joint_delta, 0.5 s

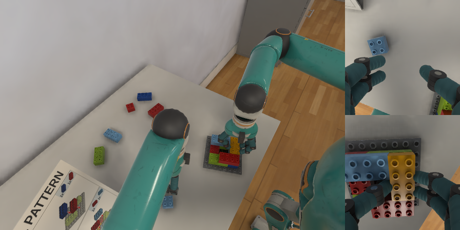R joints 114 41 -69 121 93 -94 -104, 361 -5 51, -4 -2 -100, -88 -48 5, 25, tips 0 -21 145, 12 21 146, -12 21 146. L joints 105 76 -59 121 -82 99 8, 444 211 90, -2 5 -100, 47 -88 -6, 45, tips 0 32 145, 12 -30 146, -12 -30 147. Torso joints 331. Base. Camera 292 353 640, 43 -44 -79, -76 -65 -5

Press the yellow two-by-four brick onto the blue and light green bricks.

R479498484490482508486485t500524489i500481493m500480492 L500498499497499501498501t500500500i500500500m500500500
